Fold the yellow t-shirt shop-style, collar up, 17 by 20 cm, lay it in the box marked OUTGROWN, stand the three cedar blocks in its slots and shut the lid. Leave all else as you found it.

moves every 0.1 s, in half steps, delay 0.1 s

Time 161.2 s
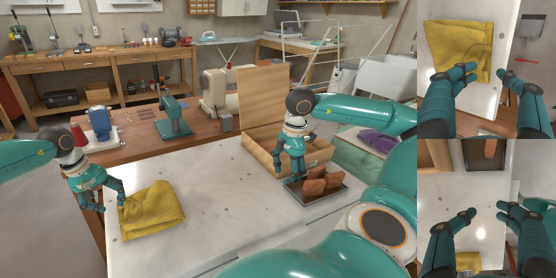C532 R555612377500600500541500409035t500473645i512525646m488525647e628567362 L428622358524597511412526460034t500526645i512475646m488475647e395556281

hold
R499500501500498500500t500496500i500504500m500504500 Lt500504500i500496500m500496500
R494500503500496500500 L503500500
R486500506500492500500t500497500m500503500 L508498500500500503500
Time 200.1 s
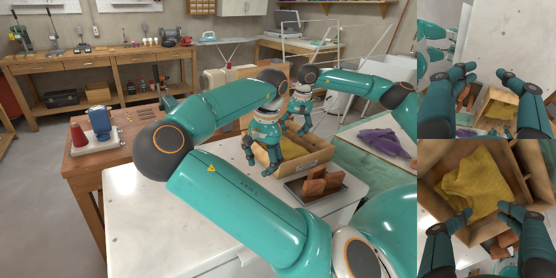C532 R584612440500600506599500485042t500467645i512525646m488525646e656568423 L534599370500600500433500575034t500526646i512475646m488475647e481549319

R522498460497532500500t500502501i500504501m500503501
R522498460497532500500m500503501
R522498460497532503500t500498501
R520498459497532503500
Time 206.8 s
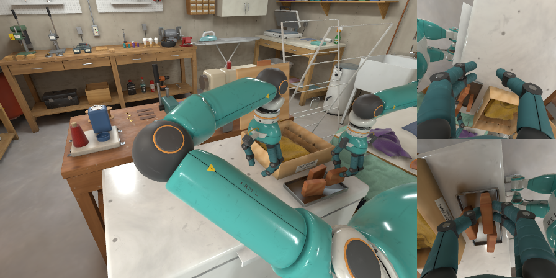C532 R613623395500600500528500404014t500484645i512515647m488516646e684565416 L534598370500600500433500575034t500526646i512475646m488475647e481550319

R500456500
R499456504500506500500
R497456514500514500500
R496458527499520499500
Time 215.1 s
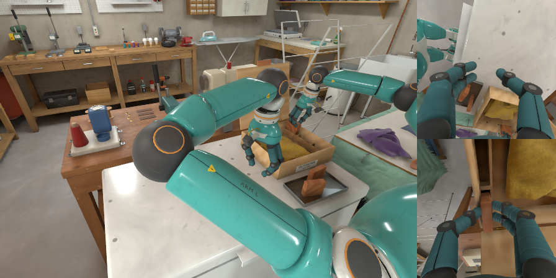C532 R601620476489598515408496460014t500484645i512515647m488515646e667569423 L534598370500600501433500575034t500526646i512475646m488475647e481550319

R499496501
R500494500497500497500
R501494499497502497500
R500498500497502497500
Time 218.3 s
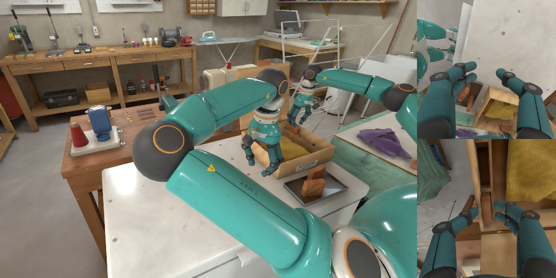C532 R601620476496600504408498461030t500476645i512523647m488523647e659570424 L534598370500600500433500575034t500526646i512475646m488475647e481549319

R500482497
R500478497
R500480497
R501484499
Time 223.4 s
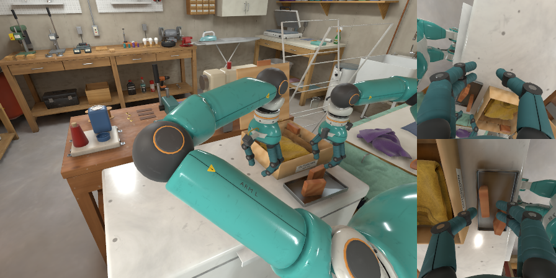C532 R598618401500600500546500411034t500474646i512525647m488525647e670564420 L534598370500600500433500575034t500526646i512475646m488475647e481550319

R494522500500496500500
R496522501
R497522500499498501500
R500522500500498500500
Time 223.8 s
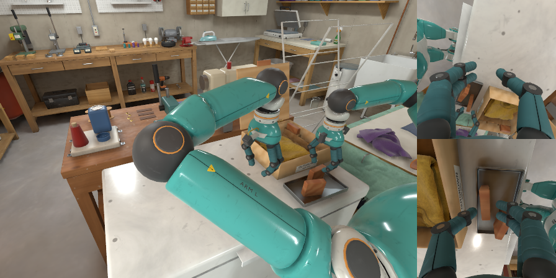C532 R597622401500600500548500412034t500474646i512525647m488525647e669566421 L534598370500600500433500575034t500526646i512475646m488475647e481550319

R500522500
R499522499
R500516500
R500510500
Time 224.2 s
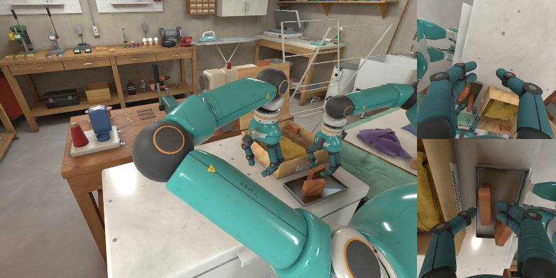C532 R597627401500600500549500413034t500474646i512525647m488525647e668568422 L534598370500600500433500575034t500526646i512475646m488475647e481550319

hold
hold
hold
R501500504t500505500i500494500m500495500
R502500507500502500500
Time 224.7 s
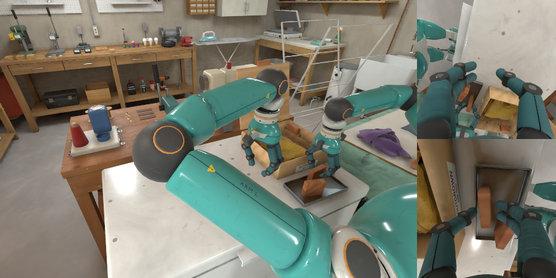C532 R597628401500600500549500413034t500474646i512525647m488525647e668569422 L534598370500600500433500575034t500526646i512475646m488475647e481550319

Rt500505500i500494500m500495500
Rt500505500i500494500m500495500
Rt500505500i500494500m500495500
Rt500505500i500494499m500495500
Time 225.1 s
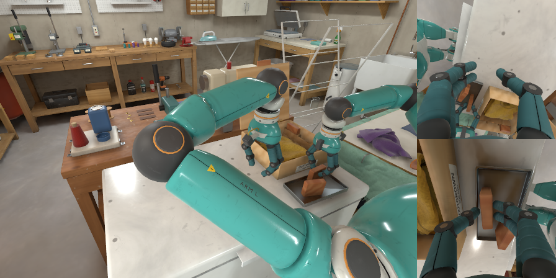C532 R597628402500600500548500412022t500480646i512518647m488520647e669569422 L534598370500600500433500575034t500526646i512475646m488475647e481550319

Rt500500499i500499499m500495500
Rt500505498i500495498m500497499
Rt500514495i500489496m500491497
Rt500522491i500483494m500486494
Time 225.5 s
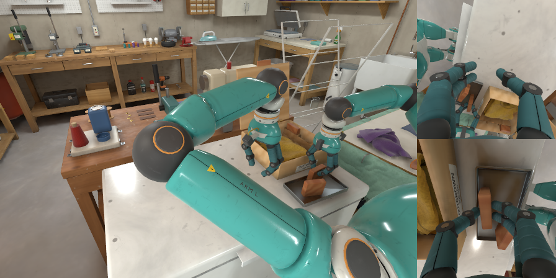C532 R597628402500600500548500412018t500481646i512516647m488516647e669569422 L534598370500600500433500575034t500526646i512475646m488475647e481550319

Rt500523489i500482492m500484493
Ri500481492m500483492
Rm500483493
R500496500
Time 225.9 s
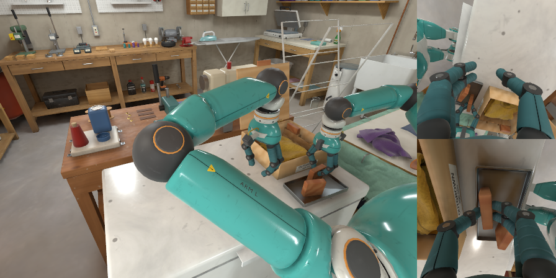C532 R597628402500600500548500412014t500484645i512515647m488516646e669569422 L534598370500600500433500575034t500526646i512475646m488475647e481550319

R500494500
R500488500
R500480500e503482494
R500474500e503482494
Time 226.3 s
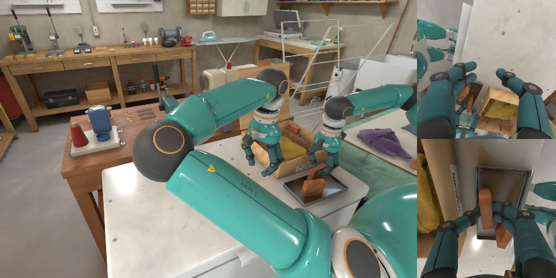C532 R597627402500600500548500412014t500484645i512515647m488516646e669569422 L534598370500600500433500575034t500526646i512475646m488475647e481550319

R500468500e504486496
R500462500499502501500e503486494
R500456503500504500500e500478492
R500446508500512500500
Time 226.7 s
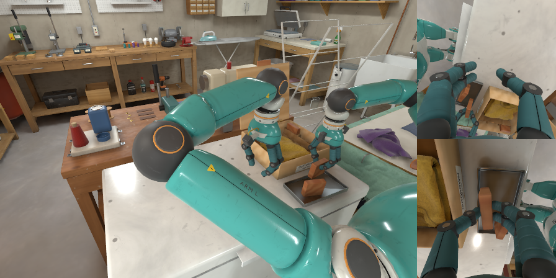C532 R597620402500600500548500412014t500484645i512515647m488516646e669565421 L534598370500600500433500575034t500526646i512475646m488475647e481549319

R500440517500518500500
R502448524500522500500
R503462528500524500500
R502476530500526500500
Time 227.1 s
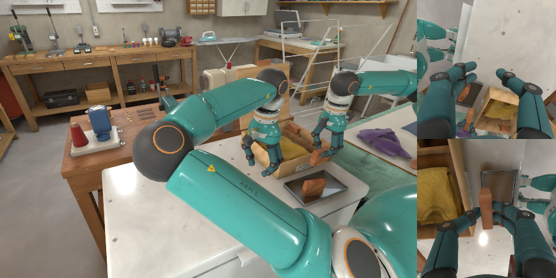C532 R597609405500600500537500407014t500484645i512515647m488516646e670560419 L534598370500600500433500575034t500526646i512475646m488475647e481550319

R505488530500526500500
R506492528501526499500
R508492530501528499500
R508492530500528500500
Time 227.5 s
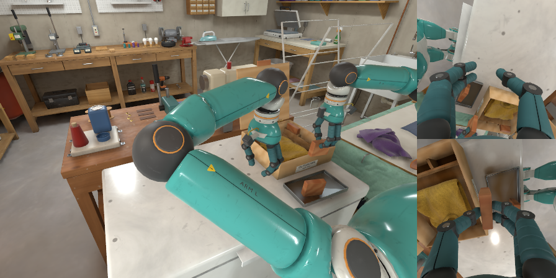C532 R598605412500600500518500402014t500484645i512515647m488516646e671559418 L534598370500600500433500575034t500526646i512475646m488475647e481550319

R508494530500528500500
R508496530500526500500
R508496530501526501500
R509496531501528501500
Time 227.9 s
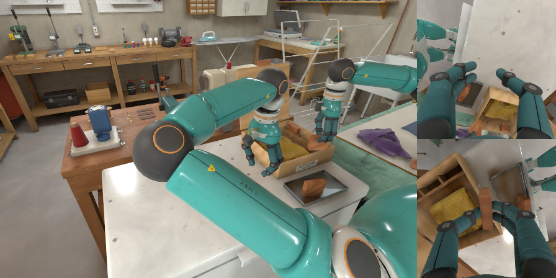C532 R599604418500600500498500400014t500484645i512515647m488516646e673559418 L534598370500600500433500575034t500526646i512475646m488475647e481550319

R509498531500528500500
R509498531500526500500
R509498531501526499500
R508498532501528499500
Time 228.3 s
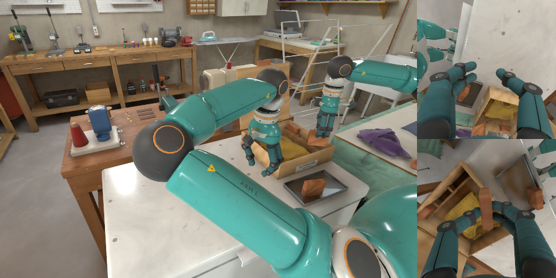C532 R601603425500600500477500403014t500484645i512515647m488516646e674560417 L534598370500600500433500575034t500526646i512475646m488475647e481550319

R506500534500528500500e501498499
R506500534500526500500e503496497
R508500535500526500500
R508502535501528501500
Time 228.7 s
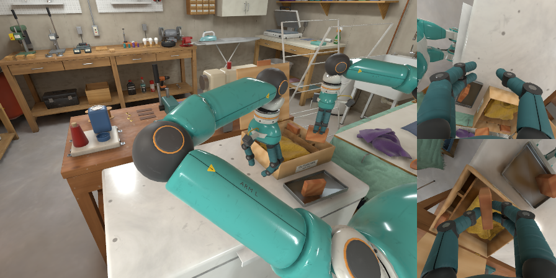C532 R603603432500600500458500409014t500484645i512515647m488516646e675559417 L534598370500600500433500575034t500526646i512475646m488475647e481550319

R509504537500528500500
R509502537500526500500
R508502538501526499500
R508504538501528499500
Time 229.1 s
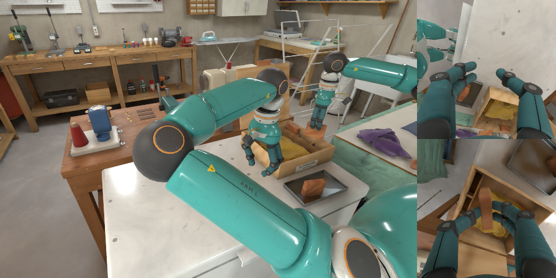C532 R605603440500600500440500420014t500484645i512515647m488516646e674560418 L534598370500600500433500575034t500526646i512475646m488475647e481550319

R508504538500528500500
R506504537501526501500
R505506535501526501500
R503508534501526499500
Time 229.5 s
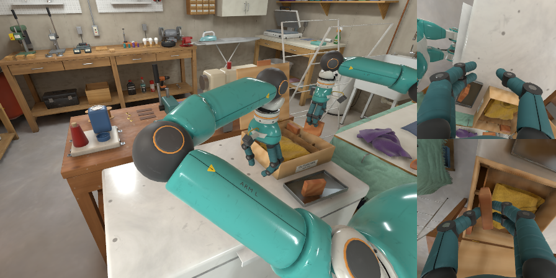C532 R606604448500600500425500434014t500484645i512515647m488516646e673561418 L534598370500600500433500575034t500526646i512475646m488475647e481550319

R503508534501526499500
R502508530500522500500
R502512527501520501500
R500524523501518501500
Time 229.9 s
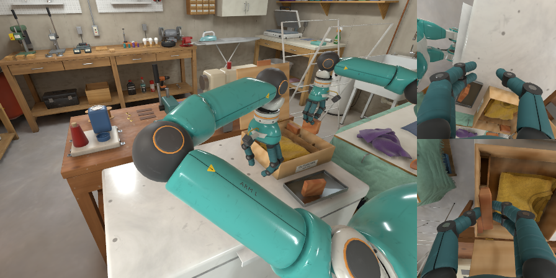C532 R607606456500600500414500449014t500484645i512515647m488516646e671562419 L534598370500600500433500575034t500526646i512475646m488475647e481550319

R500534520501516501500
R500536514500512503500
R502530507
R501524501500502500500
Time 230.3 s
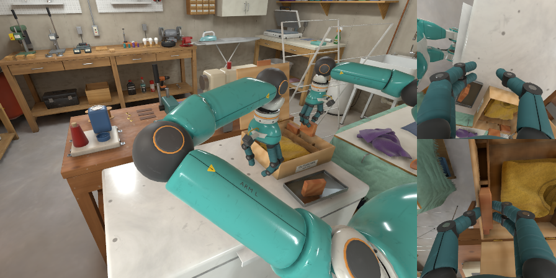C532 R607612460499600500409499459014t500484645i512515647m488516646e670565420 L534598370500600500433500575034t500526646i512475646m488475647e481550319

R503522500
R503514500
R503508500
hold
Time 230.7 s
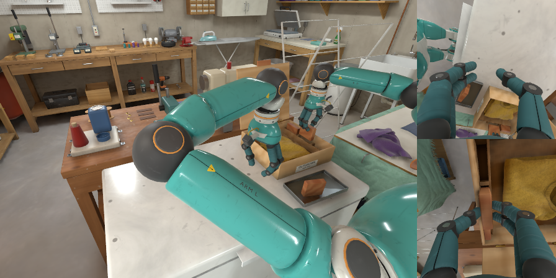C532 R607617460499600500408499460014t500484645i512515647m488516646e671567421 L534598370500600500433500575034t500526646i512475646m488475647e481550319

R500502500
hold
hold
R501502504499500501500
R503506506497502503500e500498500
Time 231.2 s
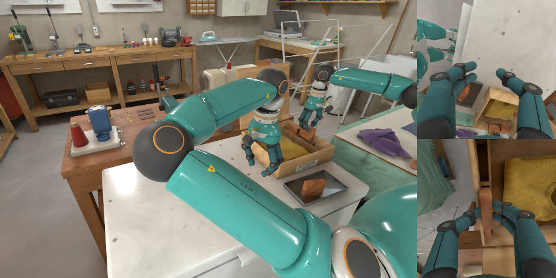C532 R608617460499600500408499460014t500484645i512515647m488516646e671567421 L534598370500600500433500575034t500526646i512475646m488475647e481550319

R503508503t500521490m500482492
R501506501
R500508500
R500506500
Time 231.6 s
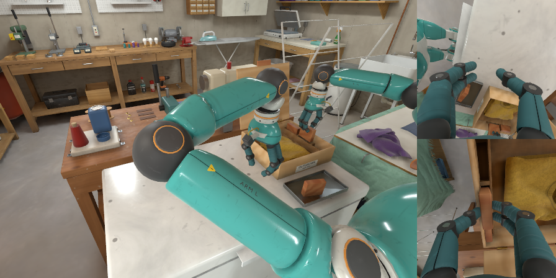C532 R608619461498600499408497461014t500484645i512515647m488515646e672567421 L534598370500600500433500575034t500526646i512475646m488475647e481550319

R500506500
R500506500
hold
R500502500
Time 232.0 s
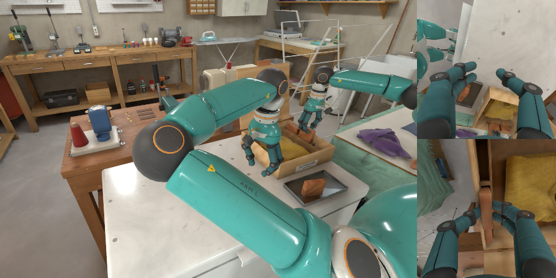C532 R608620461498600499408497461014t500484645i512515647m488515646e672567421 L534598370500600500433500575034t500526646i512475646m488475647e481550319

R500502500
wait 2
Rt500516493i500486495m500486494
Rt500506498i500495498m500495498
R501500499t500499500i500501500m500501500
Rt500498500i500502500m500502500
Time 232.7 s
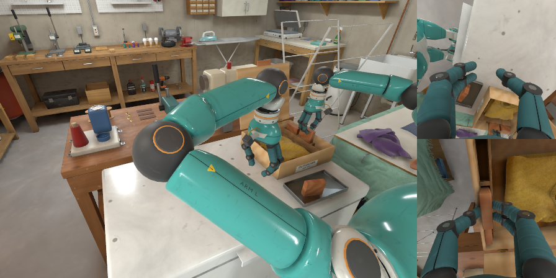C532 R608621461498600499408497461016t500484645i512516647m488516647e672568421 L534598370500600500433500575034t500526646i512475646m488475647e481550319

Rt500497500i500503500m500503500
Rt500496500i500504500m500504500
Rt500492500i500508500m500507500
Rt500494500
